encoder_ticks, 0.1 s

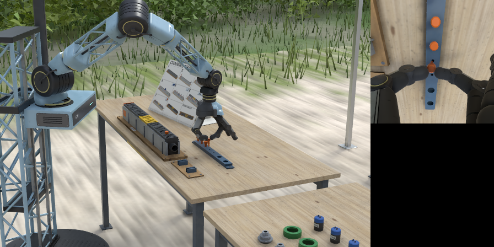R joints 24 53 48 103 -51 49 18, 716 116 64, 0 0 -100, 86 52 0, 9, tips 0 -19 158, 30 112 167, 0 14 160, -30 112 167. Torso joints 502. Base. Camera 990 -2410 925, -14 94 -30, 99 15 0
2324,2645,2596,3222,1462,2603,2256,9,0,-19,158,30,112,167,0,14,160,-30,112,167,502,0,0,2048

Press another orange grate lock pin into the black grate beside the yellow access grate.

2342,2583,2630,3286,1493,2606,2276,0,0,-16,156,30,104,172,0,10,158,-30,105,171,502,0,0,2048
